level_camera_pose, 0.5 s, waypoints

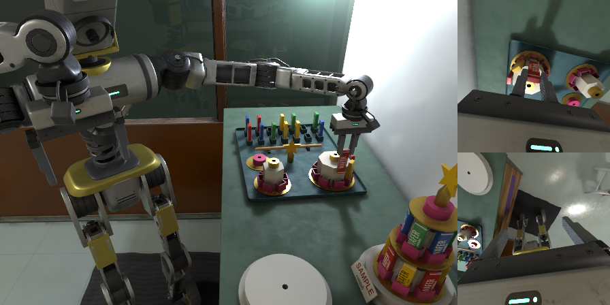R -244 305 438, 0 100 0, -82 0 -57, 110. L 354 545 828, 0 100 0, -100 0 -8, 26. Base. Camera 1525, -1 55 84, 100 2 0
R439576359500600500418500443110 L588636457500600500400500492026 B500500500

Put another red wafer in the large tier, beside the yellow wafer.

L589649457501600500400501493024
